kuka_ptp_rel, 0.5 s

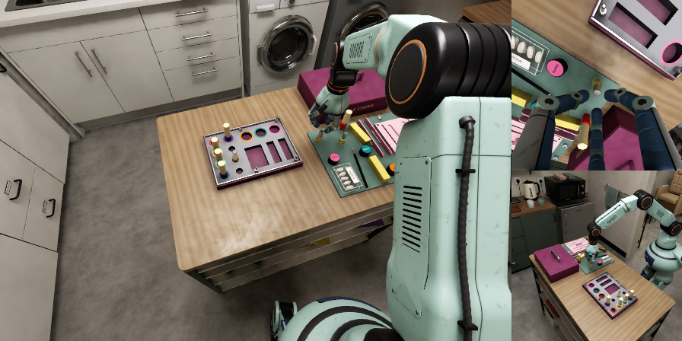R joints -6 45 75 -1 55 -20, 601 60 101, 0 0 -100, 90 44 0, 27, tips 0 -21 146, 19 11 146, -18 11 146. Torso joints 313. Base. Head 7 59. Camera 37 218 701, 52 6 -85, 12 -99 0

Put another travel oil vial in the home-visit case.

PTP_REL {A1 0.02, A2 2.66, A3 0.22, A4 -0.03, A5 -2.89, A6 0.03}
GRIP(27.2)
